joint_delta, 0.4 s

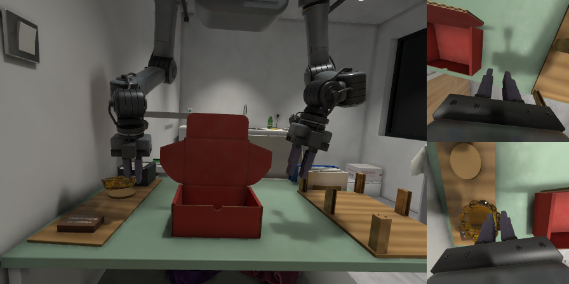R joints -22 4 12 93 -37 -82 20, 217 -305 914, -20 -1 -98, -8 100 1, 16. L joints -11 13 -13 95 -66 -66 76, 276 134 958, -4 -21 -98, 7 98 -21, 24. Torso joints 743. Base. Camera 833 -132 1100, -99 7 -12, 7 100 4

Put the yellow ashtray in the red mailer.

R513500361547560466558484 B500500500
